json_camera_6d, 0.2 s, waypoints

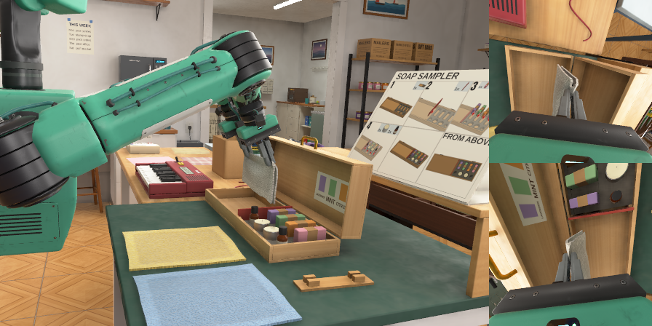R 72 -7 1231, 34 89 31, -87 42 -25, 4. L 12 -35 1386, 34 89 30, 87 -42 25, 5. Base. Camera 379, 5 -98 -17
{"right": {"position": [0.072, -0.007, 1.231], "rotation": [0.352, 0.187, -0.917, -0.871, 0.423, -0.249], "gripper": 0.004}, "left": {"position": [0.012, -0.035, 1.386], "rotation": [-0.344, -0.178, 0.922, 0.875, -0.417, 0.246], "gripper": 0.005}, "base": [0.000, 0.000, 0.000]}

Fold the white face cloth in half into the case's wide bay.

{"right": {"position": [0.088, -0.001, 1.238], "rotation": [0.352, 0.186, -0.917, -0.862, 0.445, -0.241], "gripper": 0.002}, "left": {"position": [0.028, -0.030, 1.393], "rotation": [-0.347, -0.177, 0.921, 0.867, -0.436, 0.242], "gripper": 0.003}, "base": [0.000, 0.000, 0.000]}
